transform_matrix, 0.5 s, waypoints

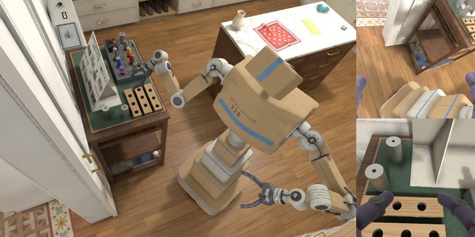R 311 -644 1062, 68 -26 -69, -35 -94 1, 58, tips 0 -37 146, 0 37 147. L 355 221 1148, 26 -69 -67, -61 -66 44, 126, tips 0 75 146, 0 -74 147. Base. Camera 843 177 2224, -41 -33 -85, -73 68 8
right matrix: 0.647 -0.347 0.679 0.311 -0.234 -0.938 -0.255 -0.644 0.726 0.006 -0.688 1.062; gripper: 0.058; thumb: 0.000 -0.037 0.146; index: 0.000 0.037 0.147
left matrix: 0.750 -0.609 0.258 0.355 -0.297 -0.659 -0.692 0.221 0.591 0.442 -0.675 1.148; gripper: 0.126; thumb: 0.000 0.075 0.146; index: 0.000 -0.074 0.147
base: 0.000 0.000 0.000

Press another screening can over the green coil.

right matrix: 0.677 -0.153 0.720 0.387 -0.104 -0.988 -0.112 -0.573 0.728 0.001 -0.685 1.024; thumb: 0.000 -0.038 0.146
left matrix: 0.750 -0.609 0.258 0.355 -0.297 -0.658 -0.692 0.222 0.591 0.443 -0.674 1.148
